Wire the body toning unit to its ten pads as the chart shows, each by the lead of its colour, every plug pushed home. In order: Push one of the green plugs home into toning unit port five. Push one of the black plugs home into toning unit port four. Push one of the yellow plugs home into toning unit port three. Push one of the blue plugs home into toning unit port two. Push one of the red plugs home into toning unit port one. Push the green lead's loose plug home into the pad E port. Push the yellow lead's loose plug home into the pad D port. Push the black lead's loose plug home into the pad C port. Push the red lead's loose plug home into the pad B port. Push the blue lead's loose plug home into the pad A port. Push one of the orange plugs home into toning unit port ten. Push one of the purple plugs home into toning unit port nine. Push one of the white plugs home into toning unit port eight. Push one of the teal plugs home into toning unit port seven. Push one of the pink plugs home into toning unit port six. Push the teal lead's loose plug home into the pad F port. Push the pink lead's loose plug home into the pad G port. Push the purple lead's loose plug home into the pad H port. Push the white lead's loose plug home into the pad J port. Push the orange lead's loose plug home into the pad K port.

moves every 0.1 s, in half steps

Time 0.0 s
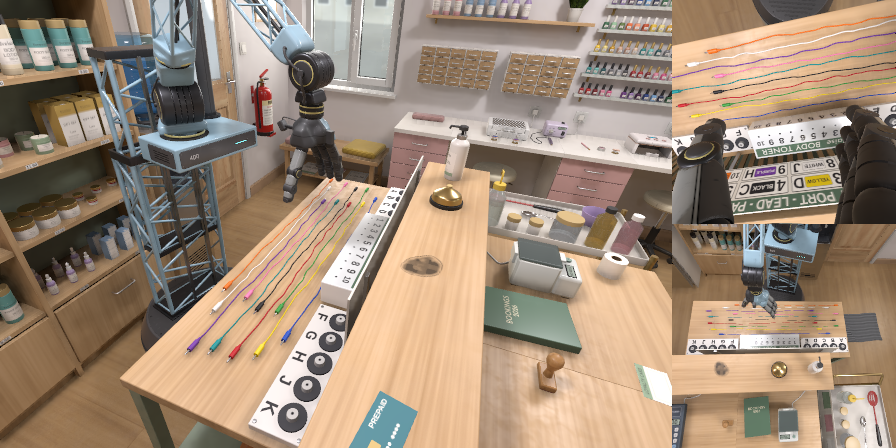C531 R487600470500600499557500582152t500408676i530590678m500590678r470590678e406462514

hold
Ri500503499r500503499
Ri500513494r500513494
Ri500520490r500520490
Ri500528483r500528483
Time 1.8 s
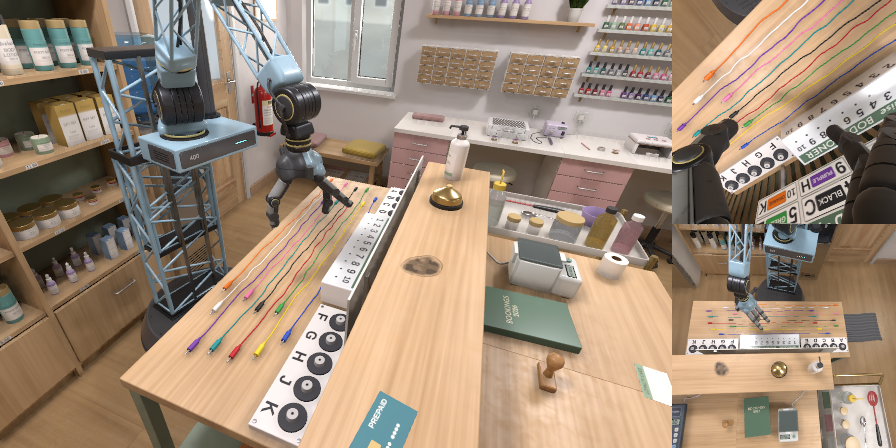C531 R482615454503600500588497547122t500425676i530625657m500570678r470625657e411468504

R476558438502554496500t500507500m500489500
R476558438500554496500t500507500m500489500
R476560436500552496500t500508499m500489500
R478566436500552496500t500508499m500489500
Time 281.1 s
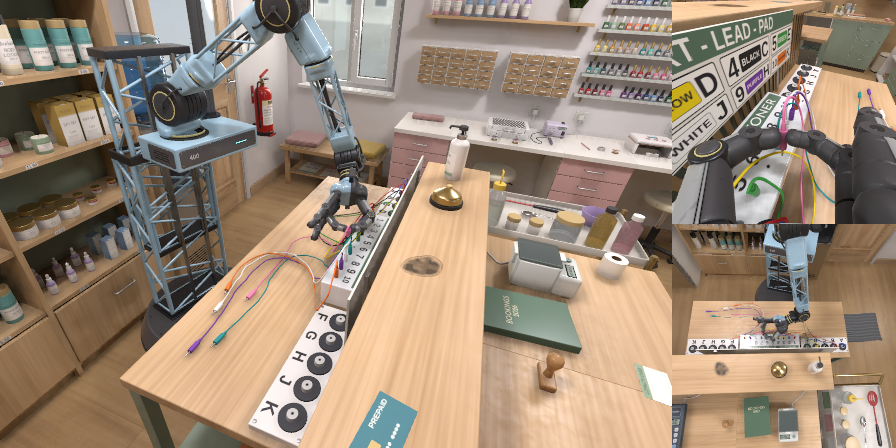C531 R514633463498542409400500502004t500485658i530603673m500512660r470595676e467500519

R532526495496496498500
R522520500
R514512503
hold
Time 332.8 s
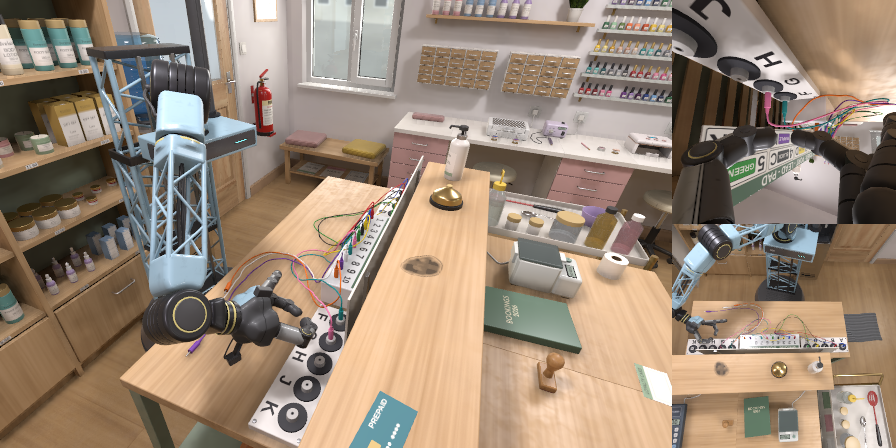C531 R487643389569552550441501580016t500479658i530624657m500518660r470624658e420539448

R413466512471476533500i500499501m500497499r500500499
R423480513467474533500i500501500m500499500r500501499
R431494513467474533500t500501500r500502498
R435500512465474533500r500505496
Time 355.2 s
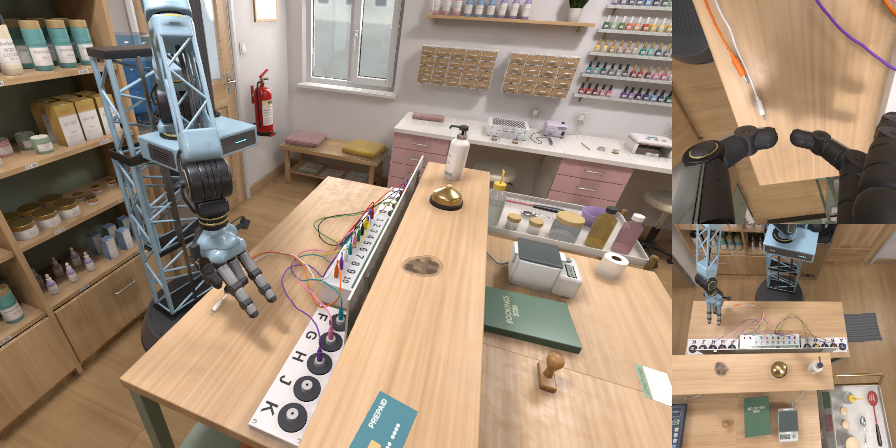C531 R437646414502600495587496450014t500480658i530623658m500517660r470625657e407483478

R455548534505450493500
R461544530506464495500
R470534521504478498500
R485518511502488498500
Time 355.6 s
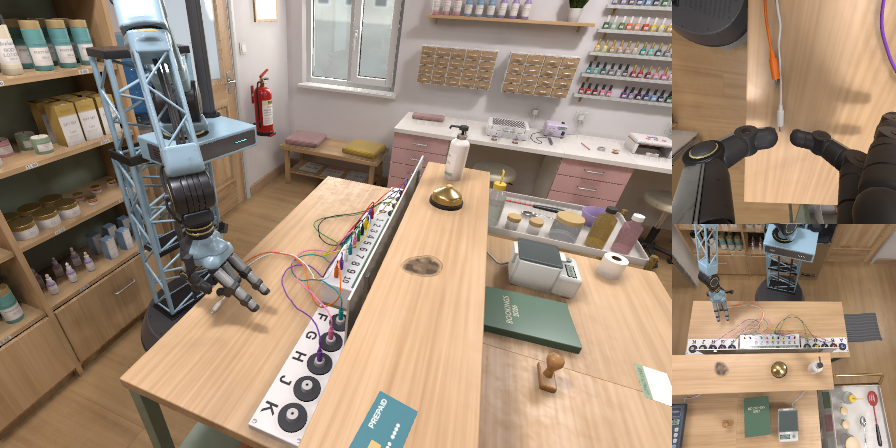C531 R429655420505600498596495472014t500480658i530623658m500517660r470625657e396486471

hold
hold
hold
hold
R498500500
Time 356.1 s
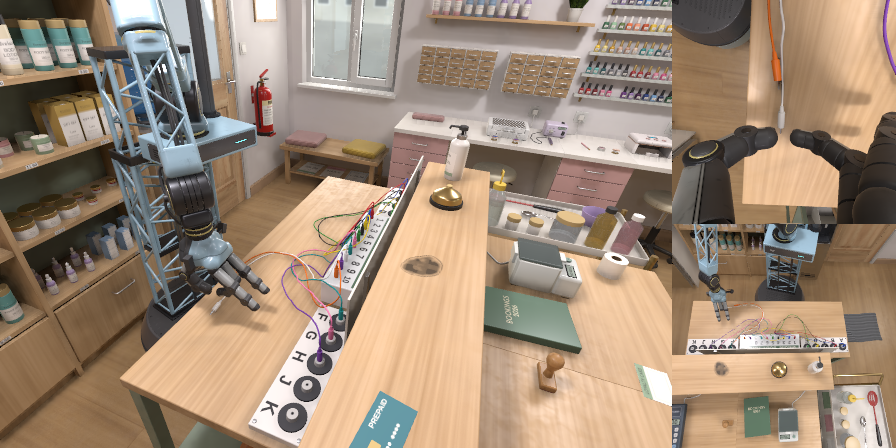C531 R429655420505600498596494473014t500480658i530623658m500517660r470625657e395487471

hold
R496500500
hold
hold
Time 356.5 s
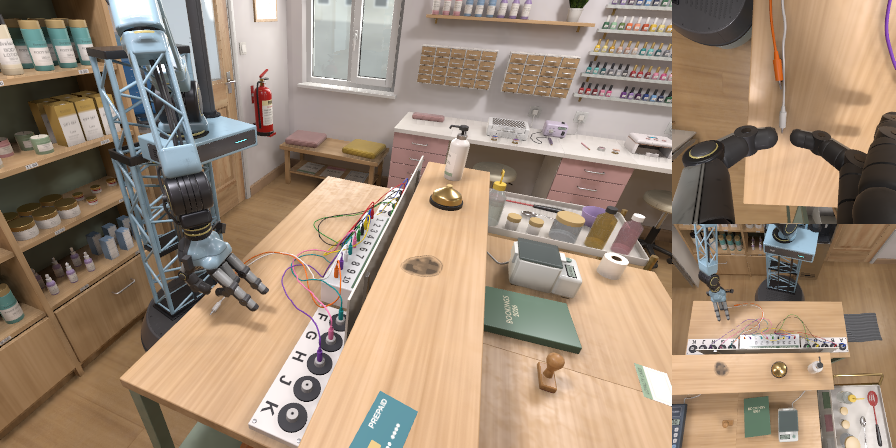C531 R429655420505600498596494473014t500480658i530623658m500517660r470625657e394487471

hold
R502518504500502502500
R503536510
R505546512500502500500
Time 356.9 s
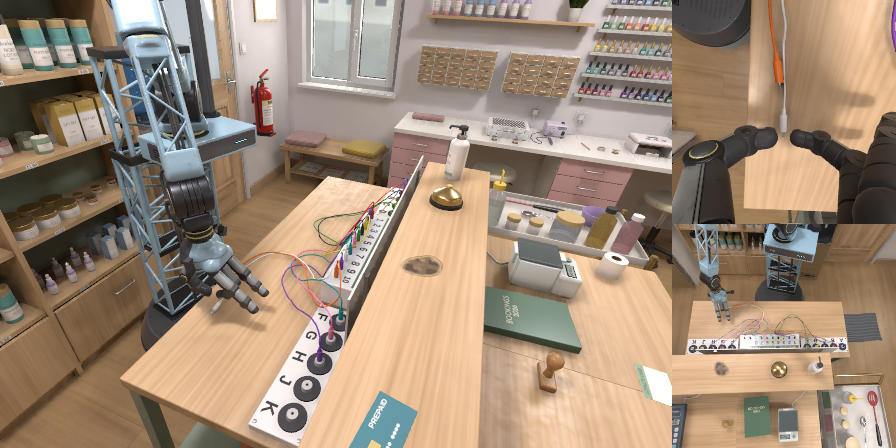C531 R429658421505600499596495472014t500480658i530623658m500517660r470625657e397489469

R503542508500502500500
R500532504
R502524502
hold
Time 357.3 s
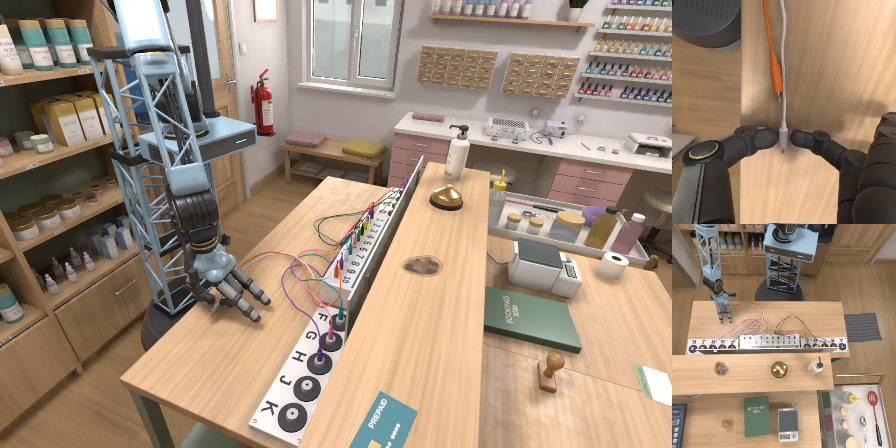C531 R430665422505600499596495471014t500480658i530623658m500517660r470625657e399493466

hold
hold
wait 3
R500500500
R502500500
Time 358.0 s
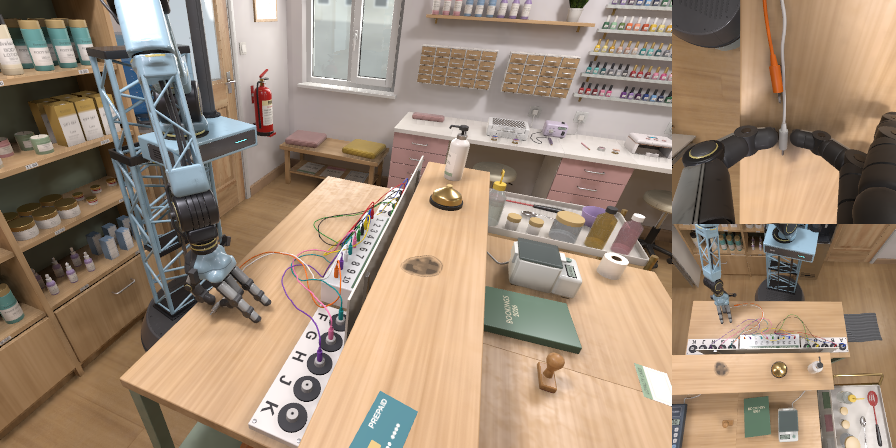C531 R430666422505600499596495471014t500480658i530623658m500517660r470625657e399494465

hold
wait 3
R500502500
R500504500
hold
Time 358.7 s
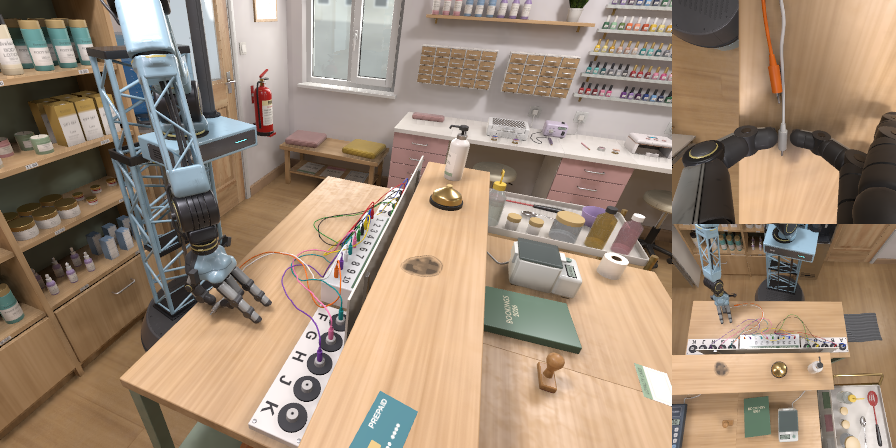C531 R430666422505600499596495471014t500480658i530623658m500517660r470625657e400494465

R500502500
R500502500
Rt500504500m500496500
Rt500505500m500495500
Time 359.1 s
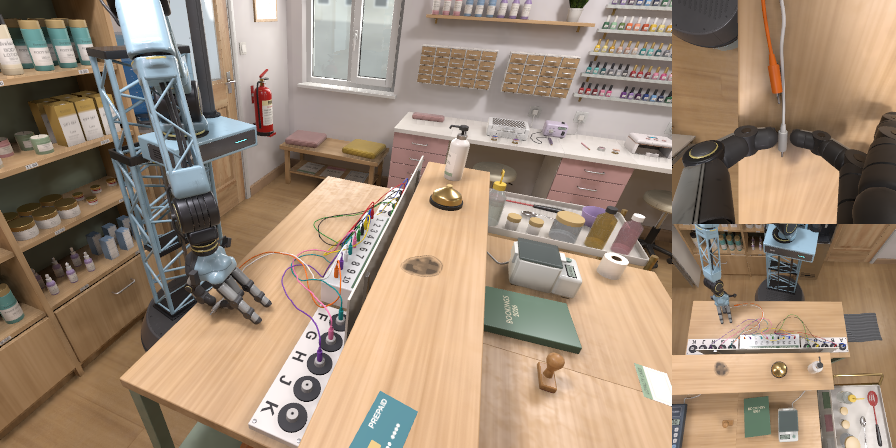C531 R430667422505600499596495471013t500481658i530623658m500517660r470625657e400494465

Rt500505500m500495500
Rt500504500m500495500
Rt500499500m500499500
Rt500501498i500500499m500495497r500499501
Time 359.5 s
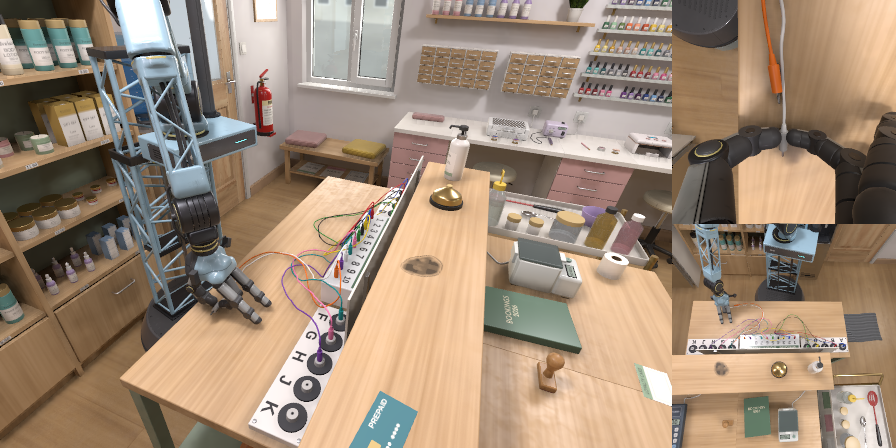C531 R430666422505600499596495471005t500485658i530623658m500513661r470625657e400494465

R500502502i500498502r500496503
Rt500503498i500497502m500495497r500495504
R500502500i500499501m500495498r500496504
Rt500504499i500498501m500494498r500492506
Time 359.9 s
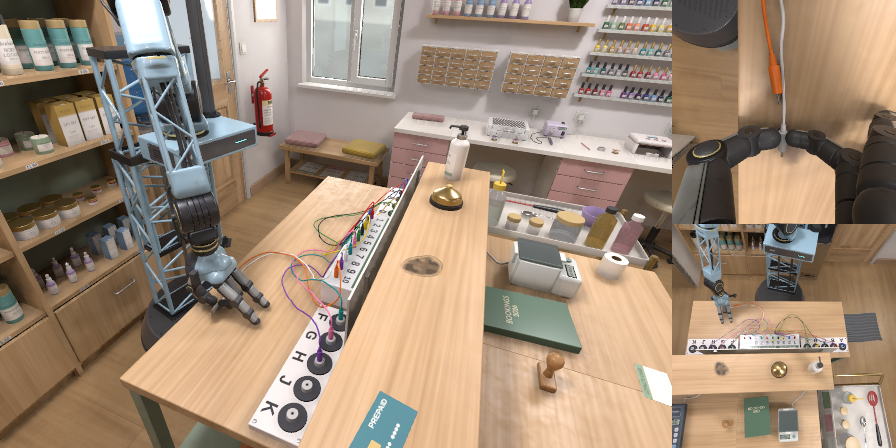C531 R430667422505600499596495471004t500484657i530618663m500512660r470620660e400494465

Rt500504498i500499501m500494497
Rt500505498i500498501m500493497r500493505
Ri500495504m500492496r500493505
Rt500506497m500491495r500492505
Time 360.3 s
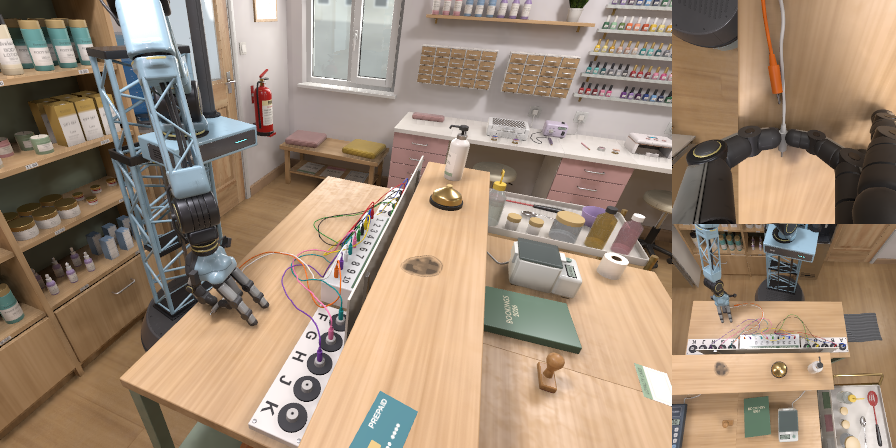C531 R430667422505600499596495471004t500484657i530615665m500512660r470612667e400494465

Ri500495504r500493504
Ri500498501m500490495r500494504
Rt500507497i500498501m500489494r500492504
hold
